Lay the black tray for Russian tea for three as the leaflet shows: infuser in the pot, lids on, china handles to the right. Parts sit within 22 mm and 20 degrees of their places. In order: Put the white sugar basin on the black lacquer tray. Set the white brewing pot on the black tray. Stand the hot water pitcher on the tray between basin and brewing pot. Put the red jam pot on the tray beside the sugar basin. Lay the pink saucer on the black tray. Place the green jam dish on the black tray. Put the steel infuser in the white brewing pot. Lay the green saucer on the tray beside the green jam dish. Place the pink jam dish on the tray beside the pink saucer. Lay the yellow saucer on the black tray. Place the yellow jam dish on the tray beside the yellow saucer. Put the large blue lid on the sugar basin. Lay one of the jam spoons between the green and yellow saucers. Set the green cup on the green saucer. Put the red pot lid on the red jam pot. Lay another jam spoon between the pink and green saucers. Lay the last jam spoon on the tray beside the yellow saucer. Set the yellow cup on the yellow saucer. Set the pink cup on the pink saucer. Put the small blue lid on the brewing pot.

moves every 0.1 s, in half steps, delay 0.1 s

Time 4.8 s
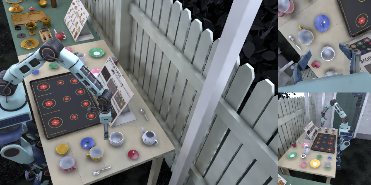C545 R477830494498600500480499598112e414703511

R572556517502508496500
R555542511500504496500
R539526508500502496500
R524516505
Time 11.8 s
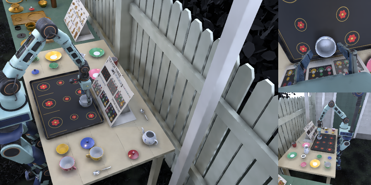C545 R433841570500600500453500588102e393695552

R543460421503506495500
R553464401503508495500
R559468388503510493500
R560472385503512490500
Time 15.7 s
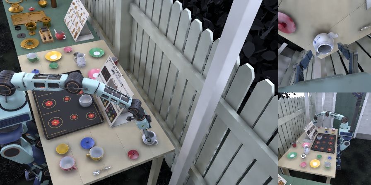C545 R543847502540592502495500600100e433752509

R500536500
R501524498
R501514498
R500506500
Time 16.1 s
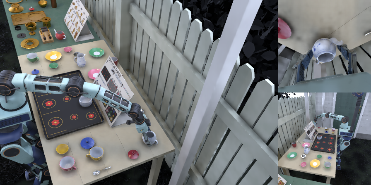C545 R543854502540592502495500600100e433758508

R500502500
hold
R500500500500500500483
hold
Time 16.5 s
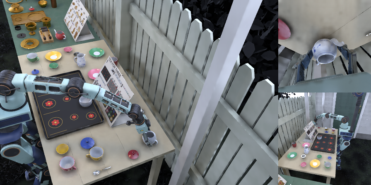C545 R543854502540592502495500600100e433758508

hold
hold
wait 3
R500502500500500500490
hold
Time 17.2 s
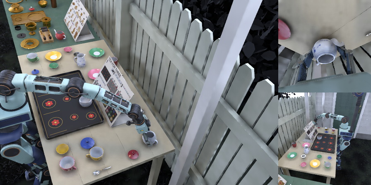C545 R543854502540592502495500600089e433758508

hold
hold
hold
R500490500
R498476499
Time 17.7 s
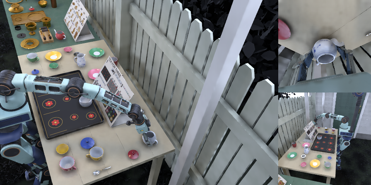C545 R543854502540592502495500600089e433758508

R495448502
R482428505500502500500
R456414508500504500500
R428416512499504502500
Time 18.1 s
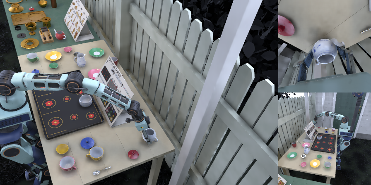C545 R541845502541591502496500600089e432746510

R402426519499506502500e449356535
R383444525
R377460534501506503500
R377470538501508503500
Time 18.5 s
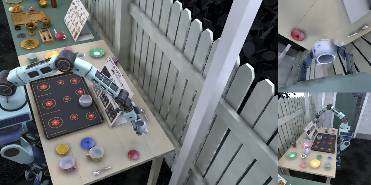C545 R518829507542591500500500600089e418708517

R376478549500508504500
R377484556498506504500
R381490562498506504500
R384494568501508503500
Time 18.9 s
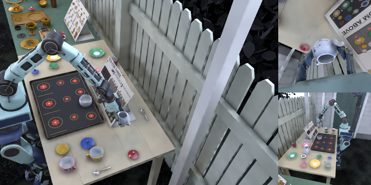C545 R491824517541591498505500600089e403693526

R388496575501508503500
R391498578499508502500
R393500583499508502500
R396500585499508502500
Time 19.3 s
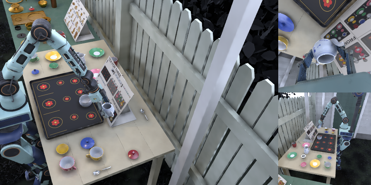C545 R467823533541591496511500599089e387686541

R402502588499508502500
R407502590499508502500
R410502594499508502500
R412502595500508500500
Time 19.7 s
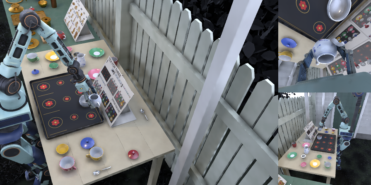C545 R449823550540591493516500599089e372685555

R416502599500508500500
R415506606500506500500
R421508613500506500500
R426512615500506500500e387562554
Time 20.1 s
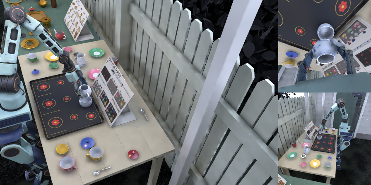C545 R430824571539592491522500597089e347692572

R434516617500506500500e402568546
R440520620502506501500e421570539
R449526620502506501500
R454534622502504501500
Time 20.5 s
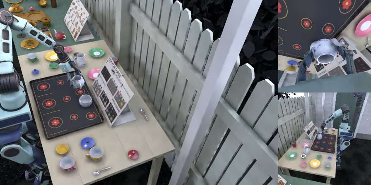C545 R414827599539591488529501596089e322711584

R460544619502504501500
R465550610502504501500
R471552591
R476552568502502501500
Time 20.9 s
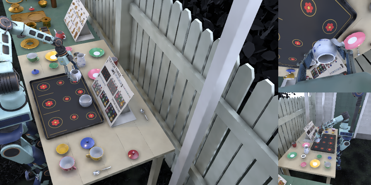C545 R407836621538591486532501595089e318724590

R482542542
R490528522
R497512507
R499504502
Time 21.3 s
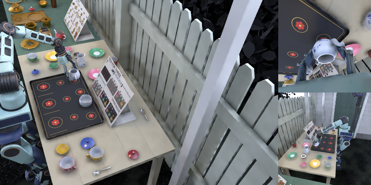C545 R403845632538591486533501594089e319735594

hold
hold
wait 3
R501498498
hold
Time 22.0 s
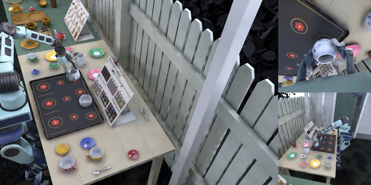C545 R403846632538592486533500594089e319735594

hold
R500498500
hold
R502502501
R503510499
R504520497501500498500
R501524498
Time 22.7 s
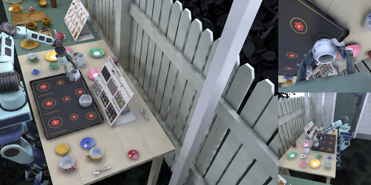C545 R403847632538592486533501594089e319736595

R501524498e495528506
R500518500e496522505
R500510500500500500513e501510503
R500504500e502502501
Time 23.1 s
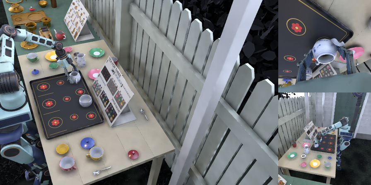C545 R403852632539591487533500594089e319740596

hold
hold
hold
hold
R498488499
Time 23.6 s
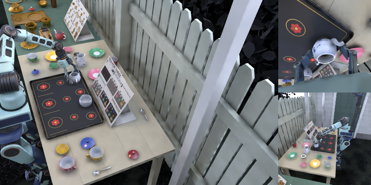C545 R404852632539591486533500594102e319740596

R498474499
R500450500
R503436499
R507438495
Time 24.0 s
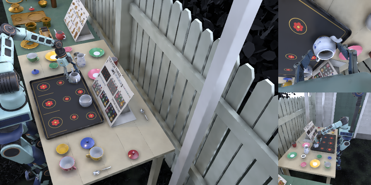C545 R403844632539591487533500594102e318733594

R513450491
R530460479
R549466464
R567462448
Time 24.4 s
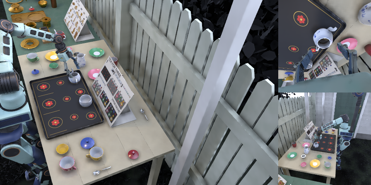C545 R408834628538591487533500594102e320726592

R577456437
R574456440
R561462452
R543472467499502497500
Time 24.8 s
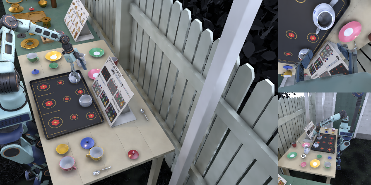C545 R423825616538592487533500594102e330716589

R525484481e507496499
R512494490e500502500
Re499504502
hold
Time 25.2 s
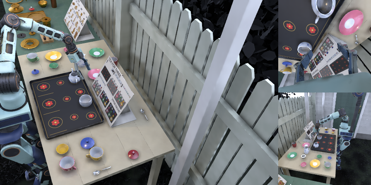C545 R428822612539591486534500594102e331716589

hold
hold
hold
B500501500
B500503500
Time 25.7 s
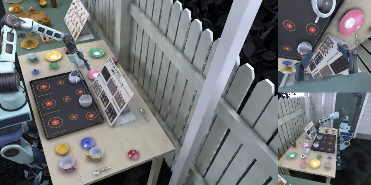C545 R428822612539591486534500594102e331716589

B500506500
B500510500
B500514500
B500517500
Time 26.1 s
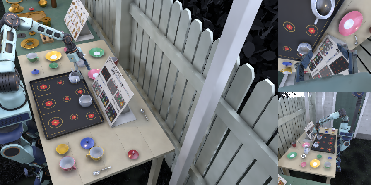C545 R427822615539591486534500594102e329716593

B500519500
B500522500
B500525500
B500528500
